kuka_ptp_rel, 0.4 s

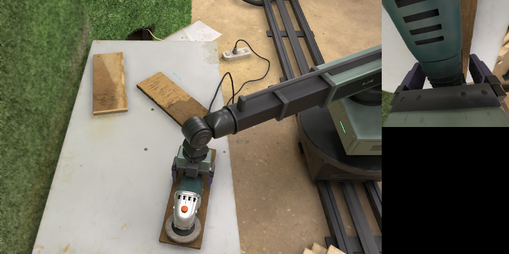R joints -25 139 126 8 -84 -54, 660 312 357, 4 18 -98, -98 20 0, 94. Torso joints 67. Camera 697 820 1214, -3 -64 -77, -100 2 2

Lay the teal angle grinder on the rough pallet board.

SET_torso({t1 41.2})
